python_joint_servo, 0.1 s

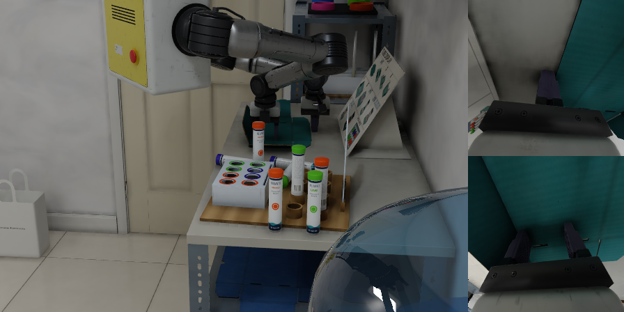R joints 79 5 -115 97 68 -60 47, 413 74 877, 8 11 -99, 80 -59 0, 60. L joints 63 12 -81 62 65 -80 -76, 603 53 872, 1 0 -100, -81 59 -1, 0. Torso joints 417. Base. Camera -742 -1607 1528, 49 80 -34, 85 -53 0
right.servo_j([1.375, 0.090, -2.011, 1.689, 1.195, -1.055, 0.814])
right.gripper.move(0.060)
left.servo_j([1.105, 0.208, -1.420, 1.086, 1.143, -1.398, -1.325])
left.gripper.move(0.000)
torso.move(0.417)
base.move(0.000, 0.000, 0.000)

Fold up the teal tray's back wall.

right.servo_j([1.357, 0.088, -2.023, 1.676, 1.170, -1.040, 0.820])
left.servo_j([1.100, 0.237, -1.422, 1.146, 1.141, -1.418, -1.296])
torso.move(0.415)
